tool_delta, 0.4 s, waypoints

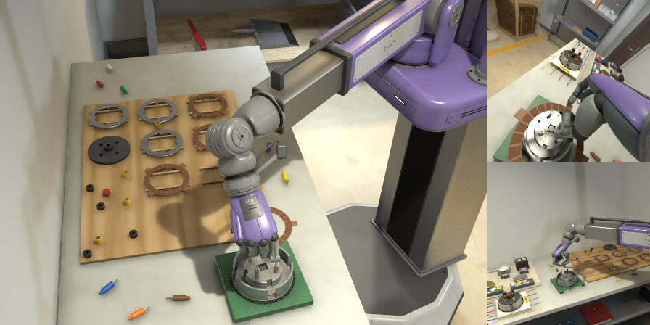R 49 860 710, 16 99 5, 24 1 -97, 4, tips 17 26 105, 19 58 104, 7 32 71, -8 28 65, -17 31 57. Base. Camera 1847, 0 67 74, 100 0 0

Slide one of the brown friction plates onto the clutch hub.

R494527526498505504496t499503498i501494497m500500500r500500499l501500501 B500500500
